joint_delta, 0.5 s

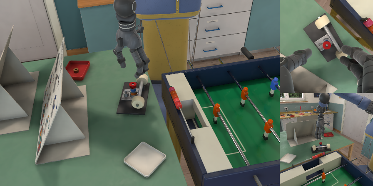R joints 119 34 -119 108 -71 18 113, 745 -179 919, 1 0 -100, 67 74 0, 71, tips 0 -47 175, 15 46 176, -15 46 177. Torso joints 566. Base. Camera 1699 -80 1576, -77 -6 -64, -2 100 -6

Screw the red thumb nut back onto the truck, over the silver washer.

done
